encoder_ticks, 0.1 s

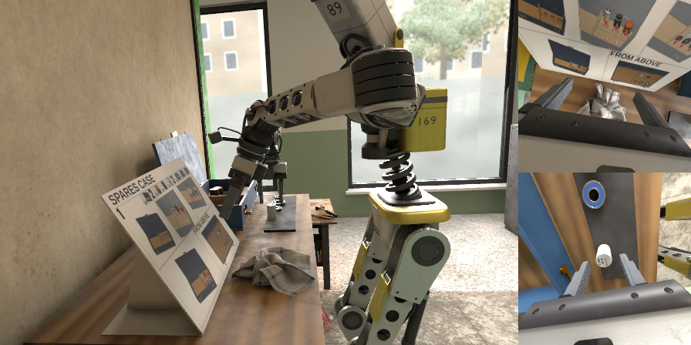R joints 87 36 -105 118 -100 76 -4, 354 -108 81, 0 0 -100, -100 5 0, 54. L joints 116 70 -121 127 72 -65 57, 431 276 181, 42 -2 -91, -5 -100 0, 110. Torso joints 445. Base. Camera 310 1045 403, 7 -98 -19, -100 -5 -6
3041,2461,852,3390,911,2915,2001,54,3364,2850,674,3490,2863,1308,2699,110,445,0,0,2048

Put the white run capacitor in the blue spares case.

3022,2453,827,3374,881,2887,2003,54,3368,2851,676,3490,2867,1305,2697,110,442,0,0,2048
